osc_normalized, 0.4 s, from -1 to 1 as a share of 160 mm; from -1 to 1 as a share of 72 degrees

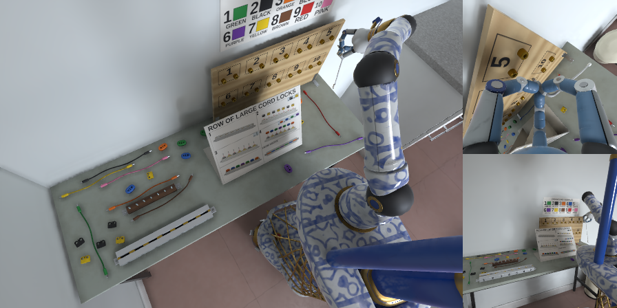R 668 -200 297, 58 16 -80, -77 -21 -61, 8, tips 0 -11 132, 11 6 132, -11 6 133. Base. Camera 32 497 1016, 38 -16 -91, -29 -96 4

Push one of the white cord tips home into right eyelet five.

[0.158, -0.032, -0.056, 0.073, -0.041, -0.030, 1.00, 0.000, 0.000, 0.000, 0.000, 0.000, 0.000, 0.000, 0.000, 0.000, 0.000, 0.000, 0.000]
